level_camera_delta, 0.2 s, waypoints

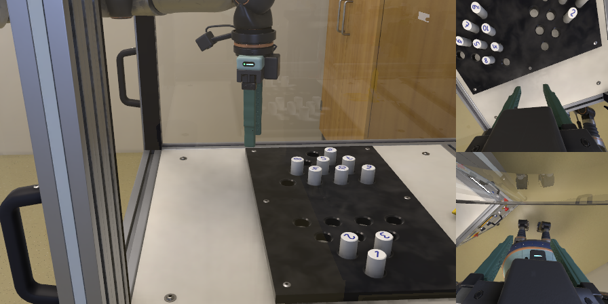R -367 46 418, 0 100 0, -67 0 -74, 80. L 42 293 763, 1 100 -1, -23 0 -97, 47. Camera 438, 0 39 92, 100 0 0

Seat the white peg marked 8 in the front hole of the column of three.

R500500500500500500500 L535519537499488492495
